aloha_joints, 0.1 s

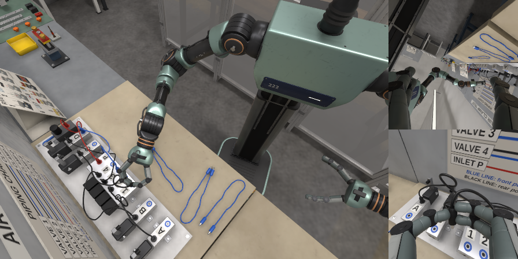R joints -10 49 109 28 -34 107, 581 -418 1023, 87 2 -49, 8 -99 10, 6, tips 0 -13 129, 12 10 131, -12 11 131. L joints -14 50 115 -62 86 27, 302 187 1058, -23 -91 -35, 93 -10 -36, 126, tips 0 75 145, 12 -74 147, -12 -74 147. Torso joints 803. Base. Camera 693 -143 1780, -48 -18 -86, -39 92 2
[-0.249, 0.872, 2.013, -1.090, 1.506, 0.466, 1.00, 0.000, 0.075, 0.145, 0.012, -0.074, 0.147, -0.012, -0.074, 0.147, -0.171, 0.861, 1.907, 0.490, -0.602, 1.861, 0.05, 0.000, -0.013, 0.129, 0.012, 0.010, 0.131, -0.012, 0.011, 0.131, 0.803, 0.000, 0.000, 0.000]

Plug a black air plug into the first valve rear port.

[-0.250, 0.873, 2.013, -1.090, 1.505, 0.466, 1.00, 0.000, 0.075, 0.145, 0.012, -0.074, 0.147, -0.012, -0.074, 0.147, -0.155, 0.843, 1.788, 0.700, -0.361, 1.566, 0.00, 0.000, 0.004, 0.117, 0.012, -0.004, 0.121, -0.012, -0.005, 0.121, 0.803, 0.000, 0.000, 0.000]
